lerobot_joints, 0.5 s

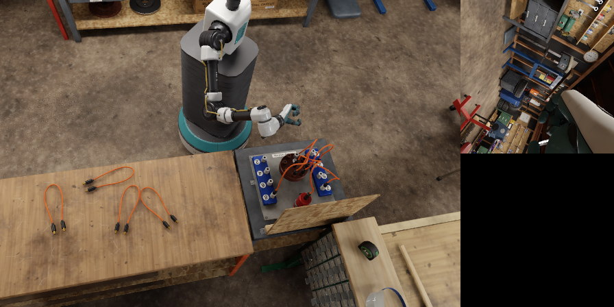R joints 39 38 99 108 -79 -126, 584 -207 1041, 80 56 -23, -57 82 0, 16, tips 17 25 106, 17 69 107, 6 44 74, -10 40 66, -21 39 59. Torso joints 275. Base. Camera 687 -1216 2387, -18 42 -89, 83 55 10
{"j1.pos": 39.5, "j2.pos": 38.1, "j3.pos": 99.0, "j4.pos": 107.8, "j5.pos": -79.2, "j6.pos": -126.4, "grip.pos": 17, "thumb_x.pos": 17.3, "thumb_y.pos": 25.1, "thumb_z.pos": 106.4, "index_x.pos": 17.2, "index_y.pos": 69.0, "index_z.pos": 107.4, "middle_x.pos": 6.2, "middle_y.pos": 43.7, "middle_z.pos": 74.1, "ring_x.pos": -10.1, "ring_y.pos": 40.3, "ring_z.pos": 66.1, "little_x.pos": -21.2, "little_y.pos": 38.6, "little_z.pos": 59.1, "t1.pos": 275.4, "forward.pos": 0.0, "left.pos": 0.0, "turn_left.pos": 0.0}

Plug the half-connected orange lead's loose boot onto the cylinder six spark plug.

{"j1.pos": 28.8, "j2.pos": 32.0, "j3.pos": 115.9, "j4.pos": 70.1, "j5.pos": -65.6, "j6.pos": -99.8, "grip.pos": 17, "thumb_x.pos": 17.2, "thumb_y.pos": 24.9, "thumb_z.pos": 106.6, "index_x.pos": 17.3, "index_y.pos": 68.9, "index_z.pos": 107.4, "middle_x.pos": 6.3, "middle_y.pos": 43.4, "middle_z.pos": 73.8, "ring_x.pos": -10.1, "ring_y.pos": 40.3, "ring_z.pos": 66.3, "little_x.pos": -20.6, "little_y.pos": 38.6, "little_z.pos": 58.2, "t1.pos": 275.4, "forward.pos": 0.3, "left.pos": 0.0, "turn_left.pos": 0.0}
